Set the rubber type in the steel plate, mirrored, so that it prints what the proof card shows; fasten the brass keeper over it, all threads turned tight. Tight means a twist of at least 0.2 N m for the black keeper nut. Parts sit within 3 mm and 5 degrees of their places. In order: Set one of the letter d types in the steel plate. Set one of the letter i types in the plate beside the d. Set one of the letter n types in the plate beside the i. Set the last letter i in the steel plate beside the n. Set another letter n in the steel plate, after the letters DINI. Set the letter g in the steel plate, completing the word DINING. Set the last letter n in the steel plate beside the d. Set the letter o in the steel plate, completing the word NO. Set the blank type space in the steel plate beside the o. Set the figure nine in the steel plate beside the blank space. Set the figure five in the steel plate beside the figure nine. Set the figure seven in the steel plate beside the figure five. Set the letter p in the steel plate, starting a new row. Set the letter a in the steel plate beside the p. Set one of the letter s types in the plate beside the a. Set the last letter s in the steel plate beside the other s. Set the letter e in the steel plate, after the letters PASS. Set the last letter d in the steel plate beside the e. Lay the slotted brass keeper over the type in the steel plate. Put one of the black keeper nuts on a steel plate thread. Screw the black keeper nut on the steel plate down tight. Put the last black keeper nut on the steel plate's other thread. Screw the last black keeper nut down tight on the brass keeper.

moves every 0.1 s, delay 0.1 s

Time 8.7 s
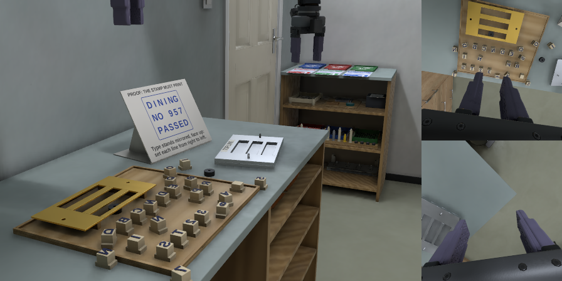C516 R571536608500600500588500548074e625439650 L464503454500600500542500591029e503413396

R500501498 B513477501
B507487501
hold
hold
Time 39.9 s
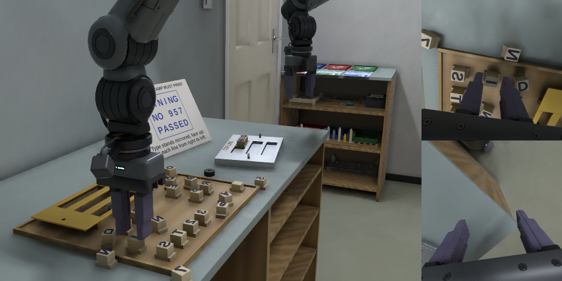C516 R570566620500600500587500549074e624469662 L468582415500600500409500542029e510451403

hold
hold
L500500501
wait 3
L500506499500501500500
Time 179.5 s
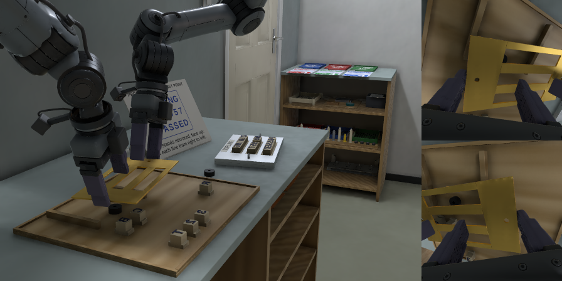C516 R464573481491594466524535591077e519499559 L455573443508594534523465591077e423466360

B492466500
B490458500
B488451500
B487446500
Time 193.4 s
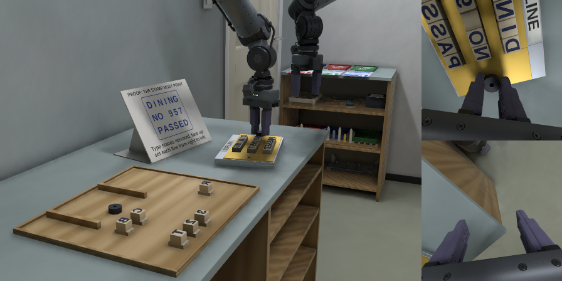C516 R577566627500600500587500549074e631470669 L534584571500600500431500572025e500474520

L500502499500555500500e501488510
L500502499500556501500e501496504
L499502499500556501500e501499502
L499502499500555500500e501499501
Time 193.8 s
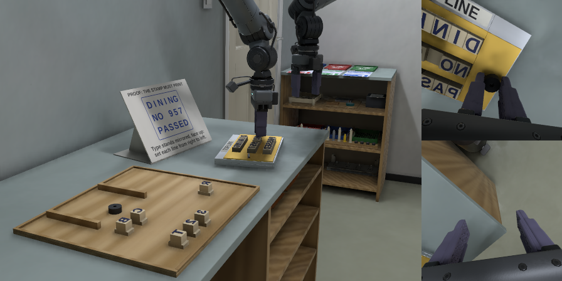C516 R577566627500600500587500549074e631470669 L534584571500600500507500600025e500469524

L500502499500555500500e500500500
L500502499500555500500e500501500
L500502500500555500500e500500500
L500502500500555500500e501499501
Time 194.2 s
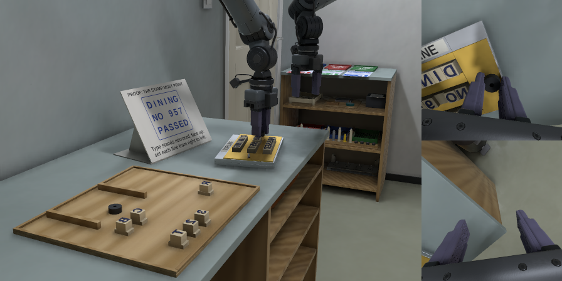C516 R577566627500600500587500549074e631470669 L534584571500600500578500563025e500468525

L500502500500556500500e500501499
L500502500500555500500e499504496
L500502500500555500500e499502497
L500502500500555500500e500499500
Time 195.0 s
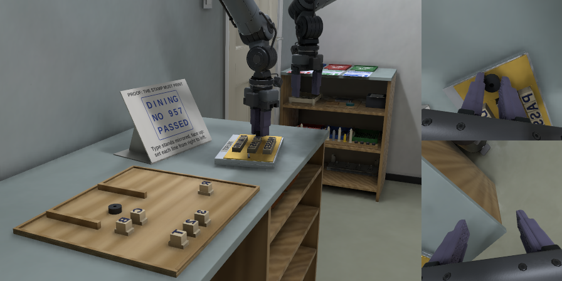C516 R577566627500600500587500549074e631470669 L534584571500600500556500417025e500468525

L500502500500551500510
L500502499500533500507
hold
hold
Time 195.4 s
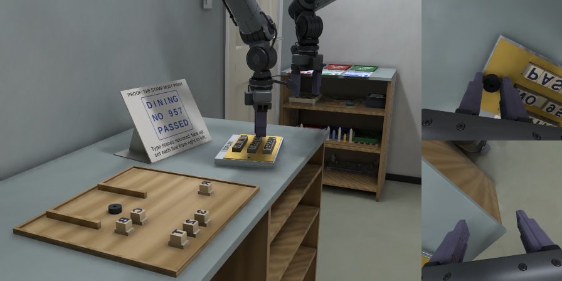C516 R577566627500600500587500549074e631470669 L534585571500600500500500400034e500465527

hold
hold
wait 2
L500500501500477500500
L500500501500453500500
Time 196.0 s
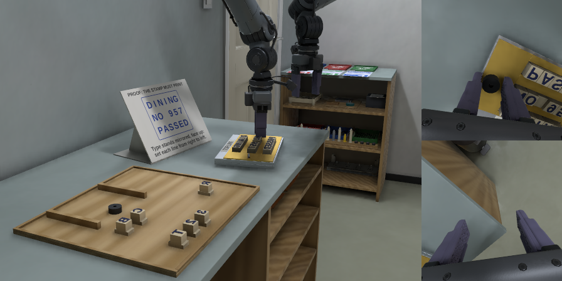C516 R577566627500600500587500549074e631470669 L534585571500600500500500400032e501465527

L500500499500445500500
L500500499500445500500
L500500500500444500500
L500500500500444500500
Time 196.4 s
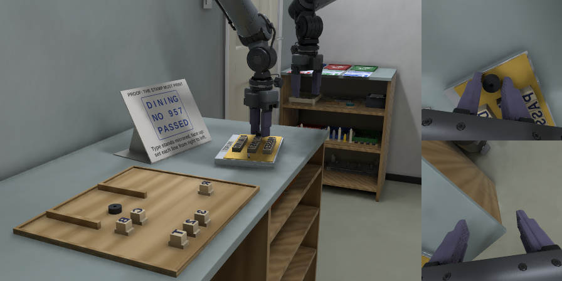C516 R577566627500600500587500549074e632470669 L534585571500600500569500427032e499473521

L500500500500445500500
L499501500500445500500
L500501500500444500500
L500500500500444500500
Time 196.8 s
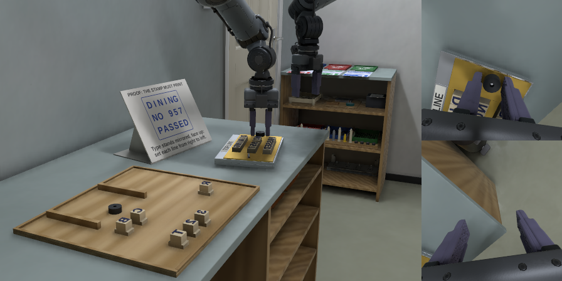C516 R577566627500600500587500549074e632470669 L534585571500600500600500503032e501482514

L500500500500444500500
L500500500500444500500
L500500501500445500500
L500501500499445501500e508513494
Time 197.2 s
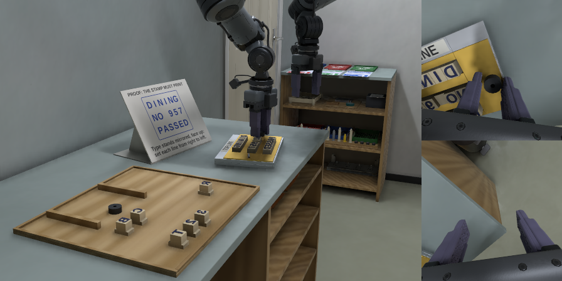C516 R577566627500600500587500549074e631470669 L534585571500600500563500578032e503490509

L500501500499444500500e505506498
L500500501500444500500e500499501
L500500500500444500500e499498501
L500500500500444500500e500500500
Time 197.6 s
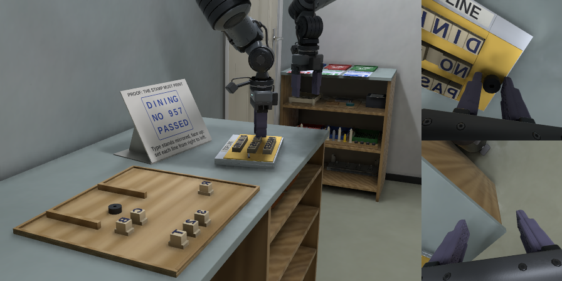C516 R577566627500600500587500549074e631470669 L534585571500600500484500599032e505493508

L500500500500444500500e499499501
L500500500500445500500e500501500
L500499500500445500500e501502499
L500500500500444500500e500499500
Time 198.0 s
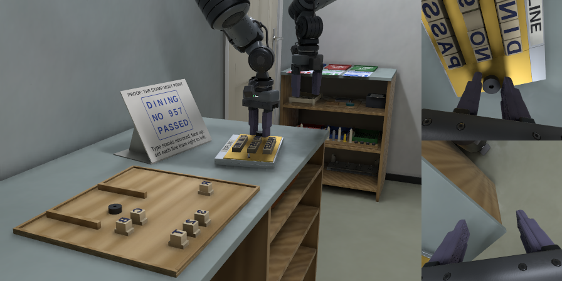C516 R577566627500600500587500549074e631470669 L534585571500600500416500554032e505493508

L500500500500444500500e500499501
L500500500500444500500e501501500
L501500500500444500500e500501500
L500500500500448500483e501502499
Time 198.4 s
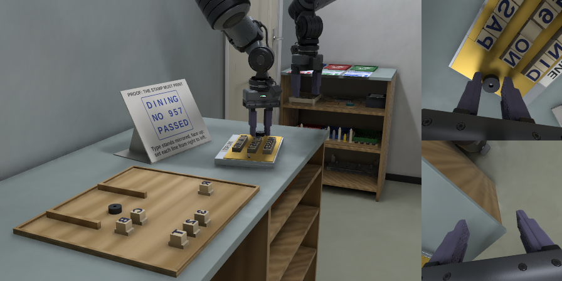C516 R577566627500600500587500549074e631470669 L534585571500600500404500472032e505493507

L500500500500468500500
L500500499500489500500
L500500500
hold
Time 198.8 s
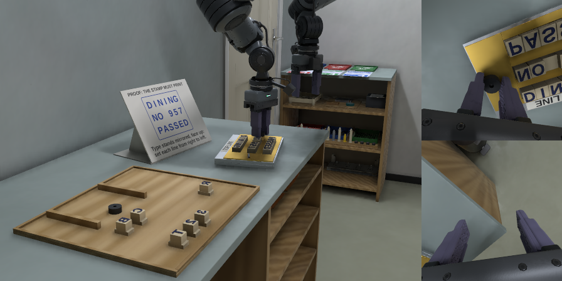C516 R577566627500600500587500549074e631470669 L534585571500600500429500430025e506494507

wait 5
L499500500
hold
hold
L498500500500523500500
L498500500500546500500
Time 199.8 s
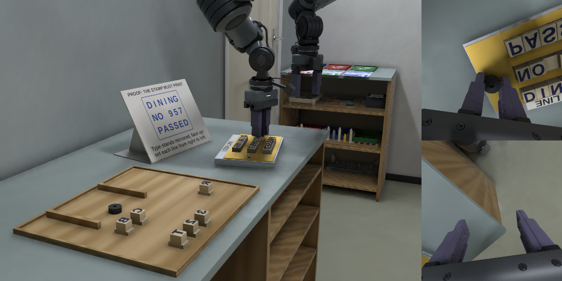C516 R577566627500600500587500549074e631470669 L534585571500600500426500433025e506494507

L499500500500554500500e491483510
L499500500500555500500
L499500500500556500500
L499500500500556500500
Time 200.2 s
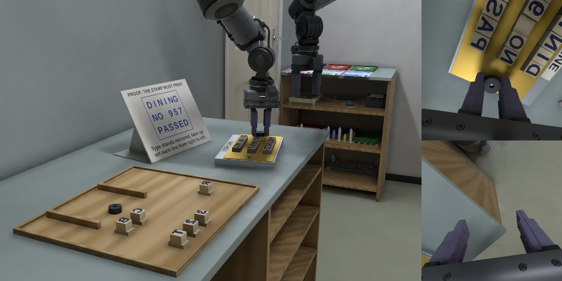C516 R577566627500600500587500549074e631470669 L534585571500600500400500507025e503488511

L499500500500555500500e494480514
L499500500500556500500
L499500500500556500500
L499500500500555500500
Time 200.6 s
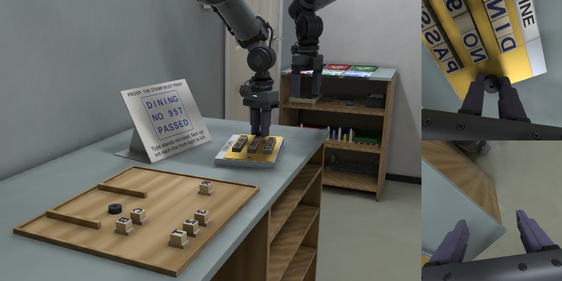C516 R577566627500600500587500549074e631470669 L534585571500600500439500579025e500480516

L499500500500556500500e499478517
L499500500500553501500
R500500500 L499500500500540501500
L499500500500527500500
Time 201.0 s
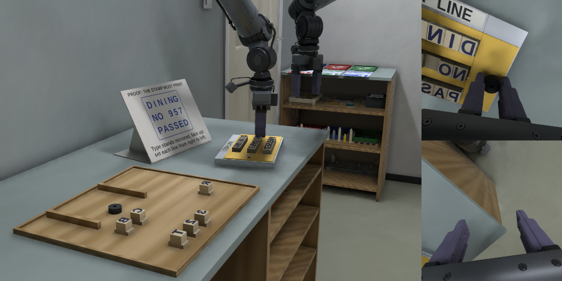C516 R577566627500600500587500549074e631470669 L534585571500600500512500599025e500471522

L499500500500520500500
L499500500500519501500e500497502
L499500500500519500500e499501498
L499500500500521500500
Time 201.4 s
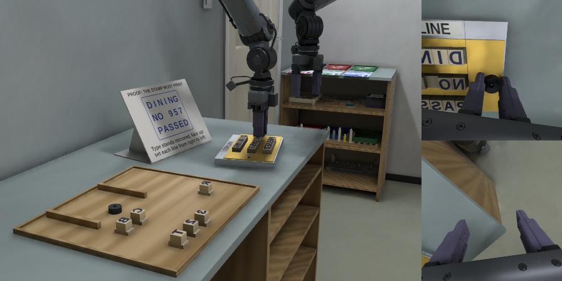C516 R577566627500600500587500549074e631470669 L534585571500600500543500590025e500469525

L499500500500533500500e500498501
L499500500500547500500e500499500
L499500500501554500500e500498501
L499500500501555500500e499500499
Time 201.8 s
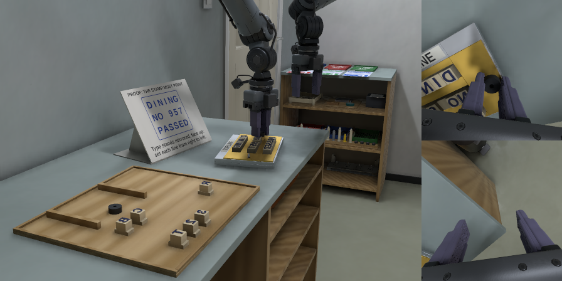C516 R577566627500600500587500549074e632470669 L534585571500600500585500553025e500469525

L499500500500555500500e499501498
L499500500500556500500e499501498
L499500500500556500500e499500498
L499500500500555500500e499498499
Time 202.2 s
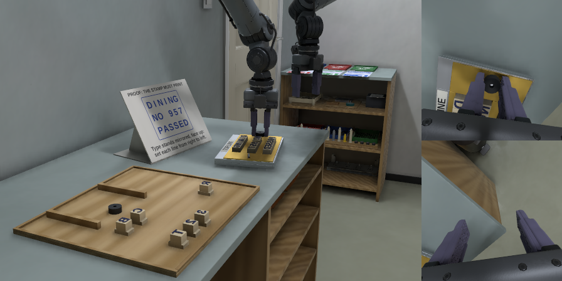C516 R577566627500600500587500549074e632470669 L534585571500600500596500473025e500469525

L499500500500555500500e500497501
L499500500500555500500e499497500
L499500500500555500500e499501498
L499500500500552500510
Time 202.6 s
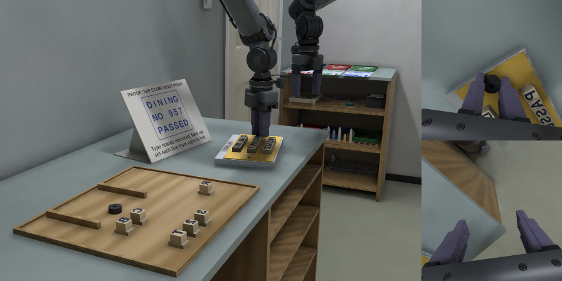C516 R577566627500600500587500549074e631470669 L534585571500600500545500411025e500468525

L498500500500532500507e500495503
L498500500500511500500
hold
L499500500
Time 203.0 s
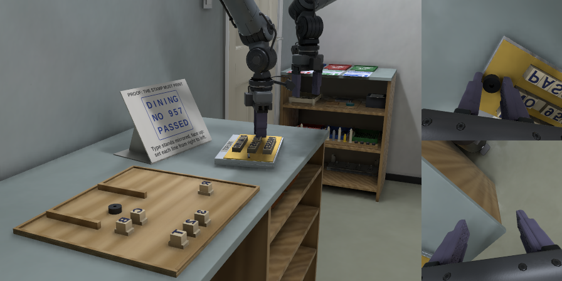C516 R577566627500600500587500549074e632470669 L534585571500600500507500400032e500467525

hold
hold
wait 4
L501500500
hold
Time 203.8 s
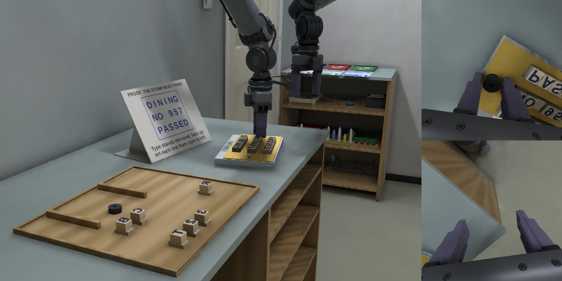C516 R577566627500600500587500549074e632470669 L534585571500600500507500400032e500467526

hold
hold
L500500500500477500500
L500500500500454500500
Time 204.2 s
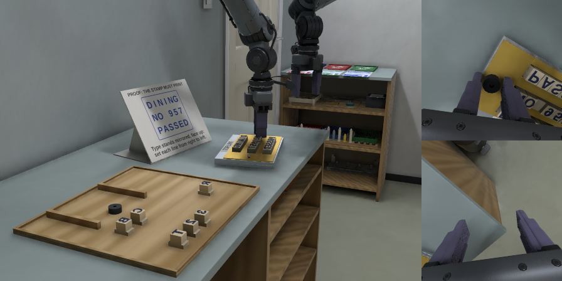C516 R577566627500600500587500549074e632470669 L534585571500600500512500401032e500467526

L500501499500446500500
L500500500500445500500
L500500501500444500500
L500500500500445500500
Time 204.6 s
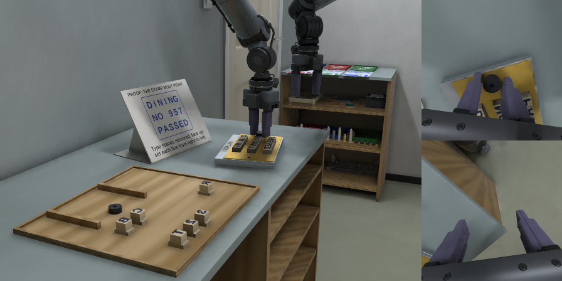C516 R577566627500600500587500549074e632470669 L534585571500600500581500441032e500475519

L500500500500445500500
L500500500500445500500
L500501500500445500500
L500500500500444500500
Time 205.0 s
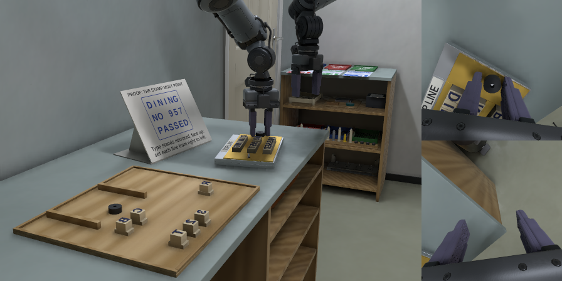C516 R577566627500600500587500549074e632470669 L534585571500600500598500520032e501484513

L500500500500444500500
L500500500500445500500
L500500500500445500500
L500500500499445500500e505507498
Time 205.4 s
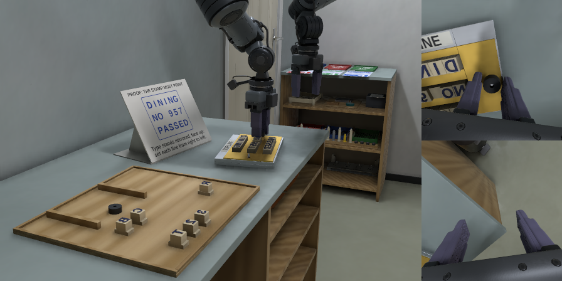C516 R577566627500600500587500549074e632470669 L534585571500600500550500587032e504492508

L500500500499445500500e501499503
L500500501500445501500e501500501
L500501500500445500500e500500500
L501501499500445500500e499498501
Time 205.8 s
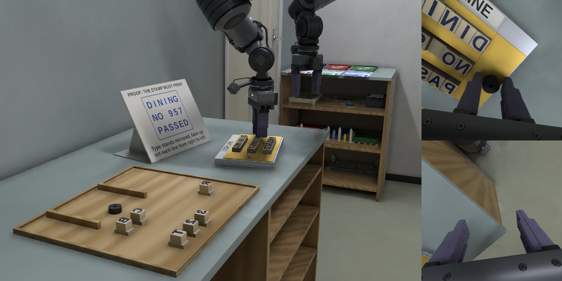C516 R577566627500600500587500549074e631470669 L534585571500600500469500595032e506493507

L499500500500444500500e500500500
L500499501500444500500e500501500
L500500500500445500500e501502499
L500500500500445500500e501501499
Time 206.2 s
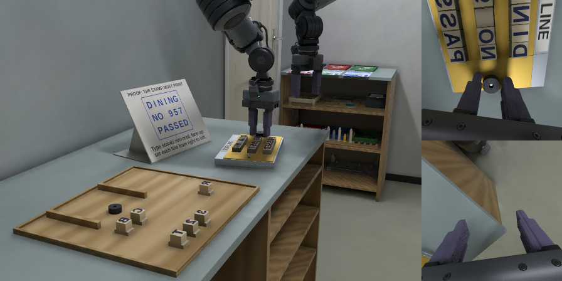C516 R577566627500600500587500549074e631470669 L534585571500600500408500540032e506493507

L500500500500445500500e499498500
L500500500500445500500e500500500
L500500500500445499500e501502499
L501500500500448499483
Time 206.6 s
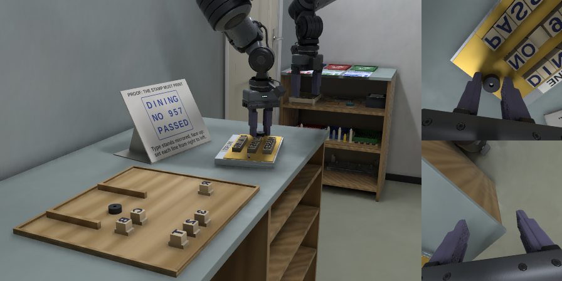C516 R577566627500600500587500549074e631470669 L534585571500600500409500459032e506494507

L500500500500467500500
hold
hold
hold
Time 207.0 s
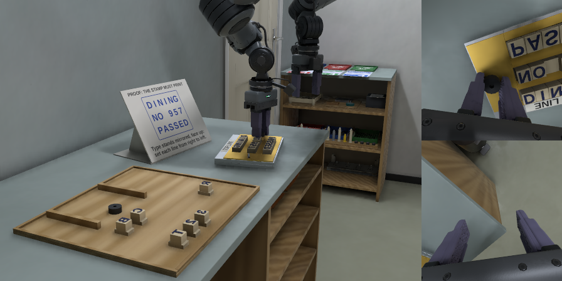C516 R577566627500600500587500549074e631470669 L534585571500600500432500427025e507496506

hold
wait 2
L499499500500523500500e494491505
L499499500500546500500
L500499500500554500500
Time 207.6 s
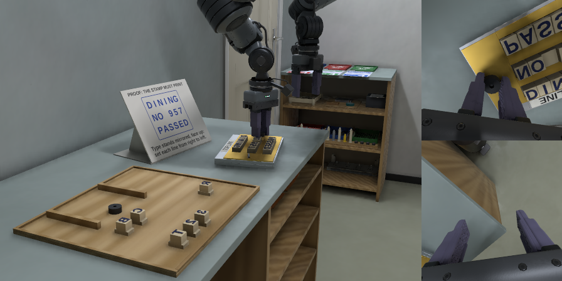C516 R577566627500600500587500549074e631470669 L534585571500600500416500445025e506495507

L500499501500555500500e491482511
L500499501500555500500
L500500500500555500500
L500500500501555500500
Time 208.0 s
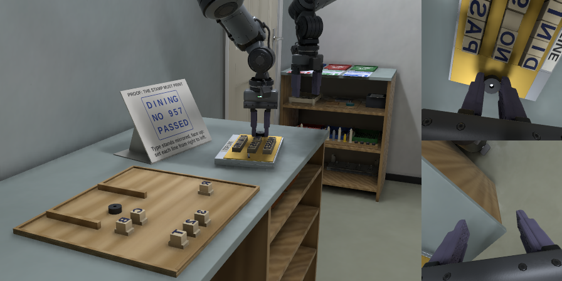C516 R577566627500600500587500549074e631470669 L534585571500600499403500525025e503487511

L500500500501555500500e494480513
L500500500500555500500
L500499500500555501500
L500500500500555501500
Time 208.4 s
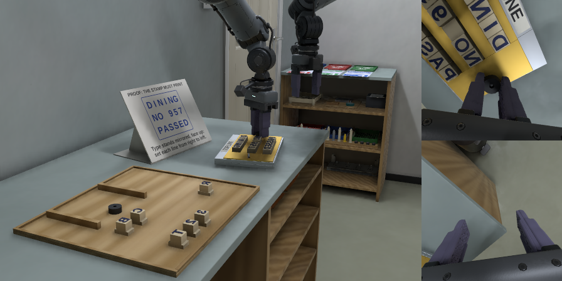C516 R577566627500600500587500549074e631470669 L534585571500600500454500589025e500479517

L500500500500553500500
L500500500500540500500e500484512
L500500500500526500500
L500500500500519500500
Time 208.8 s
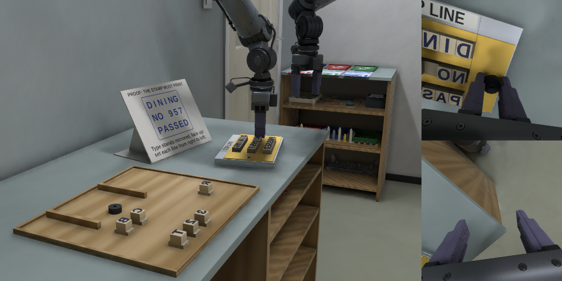C516 R577566627500600500587500549074e631470669 L534585571500600500520500598025e500472522

L500500500500518500500
L500500500500518500500
L500500500500520500500e499498500
L500500500500533500500e499499500
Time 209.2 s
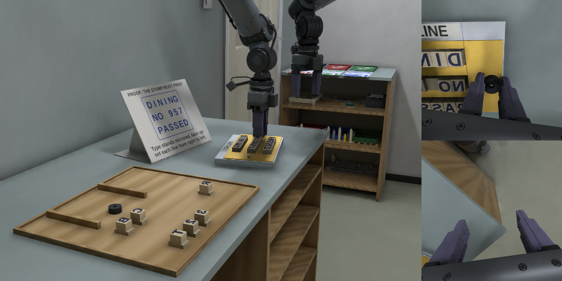C516 R577566627500600500587500549074e631470669 L534585571500600500546500589025e500469525

L500500500500547500500e500498501
L500500500500554500500e500499500
L500500500500555500500e499502497
L500500500500555500500e499502497
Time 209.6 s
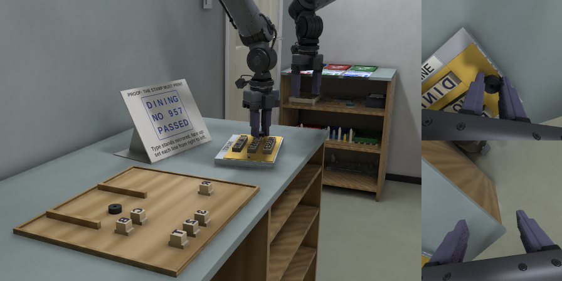C516 R577566627500600500587500549074e631470669 L534585571500600500593500537025e500469525

L500500500500555500500e499498500
L500500500500555500500e499497500
L500500500500555500500e499499499
L500500500500555500500e499499499
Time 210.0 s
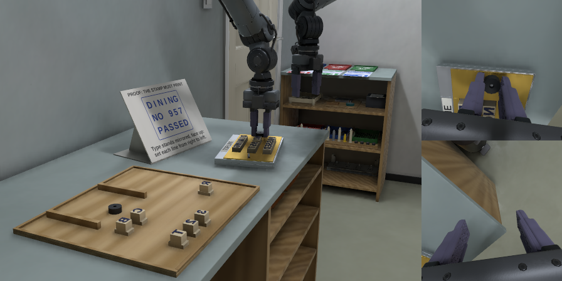C516 R577566627500600500587500549074e631470669 L534585571500600500590500457025e500469525

L500500500500556500500e499501498
L500500500500556500500e500497501
L500500500500551500510
L500500500500532500507
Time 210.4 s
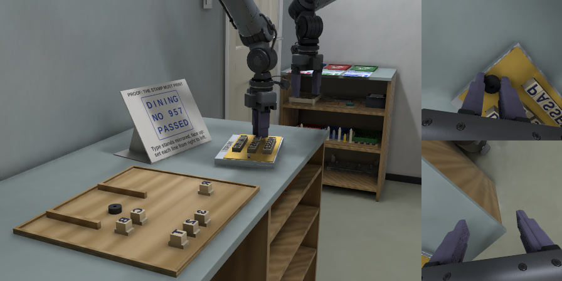C516 R577566627500600500587500549074e632470669 L534585571500600500528500404025e500469525

hold
hold
L500500500500500500500
hold
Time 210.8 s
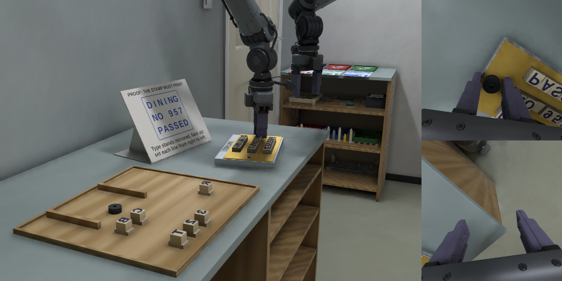C516 R577566627500600500587500549074e631470669 L534585571500600500510500401032e501466527

L500500500
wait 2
L500500500500477500500
L500500500500454500500
L499500499500446500500
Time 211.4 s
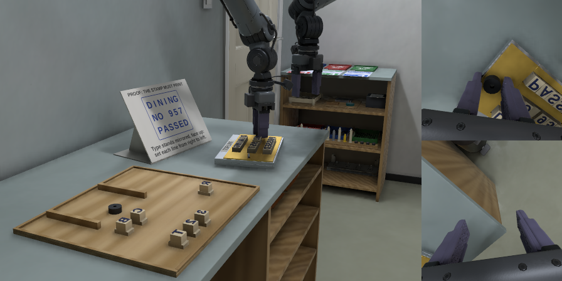C516 R577566627500600500587500549074e632470669 L534585571500600500533500406032e500467526

L500500500500445500500
L500500500500445500500
L500500500500445500500
L500500500500445500500
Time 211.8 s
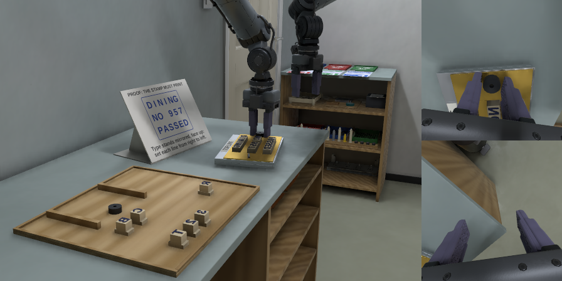C516 R577566627500600500587500549074e632470669 L534585571500600500592500461032e500476519

L500500500500446500500
L500500500500446500500
L500500500500445500500
L500500500500445500500
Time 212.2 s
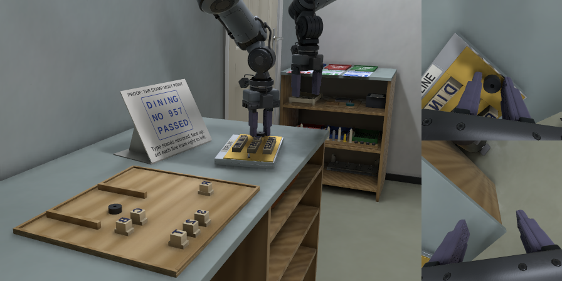C516 R577566627500600500587500549074e632470669 L534585571500600500591500542032e502485513

L500501500500445500500
L500501500500446500500
L500500500500446500500
L500500500500445500500e504507497
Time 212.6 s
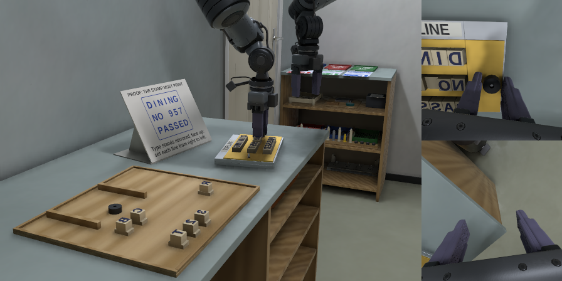C516 R577566627500600500587500549074e631470669 L534585571500600500530500595032e505492508

L500500500500445500500e500499502
L500499501500445500500e500500501
L500500500500445500500e501500501
L501501499500445500500e499498502
